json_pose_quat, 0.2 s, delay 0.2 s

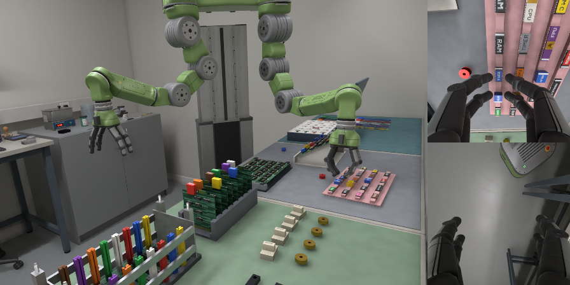R 228 -519 140, 0 0 -100, 57 82 0, 126, tips 18 -74 147, 18 74 147, -18 74 147, -18 -74 147. L 499 254 39, 9 -11 -99, 77 64 0, 21, tips 18 18 146, 18 -18 146, -18 -18 146, -18 18 146. Base. Camera 1348 -353 425, -95 19 -26, 21 98 -6
{"right": {"position": [0.228, -0.519, 0.140], "rotation": [0.002, -0.300, -0.954, 0.000], "gripper": 0.126, "thumb": [0.018, -0.074, 0.147], "index": [0.018, 0.074, 0.147], "middle": [-0.018, 0.074, 0.147], "ring": [-0.018, -0.074, 0.147]}, "left": {"position": [0.499, 0.254, 0.039], "rotation": [0.064, 0.426, 0.902, -0.029], "gripper": 0.021, "thumb": [0.018, 0.018, 0.146], "index": [0.018, -0.018, 0.146], "middle": [-0.018, -0.018, 0.146], "ring": [-0.018, 0.018, 0.146]}, "base": [0.000, 0.000, 0.000]}

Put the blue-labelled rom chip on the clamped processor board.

{"right": {"position": [0.228, -0.519, 0.141]}, "left": {"position": [0.498, 0.254, 0.021], "rotation": [0.063, 0.426, 0.902, -0.030], "gripper": 0.020, "thumb": [0.018, 0.017, 0.146], "index": [0.018, -0.018, 0.147], "middle": [-0.018, -0.018, 0.147], "ring": [-0.018, 0.018, 0.147]}}
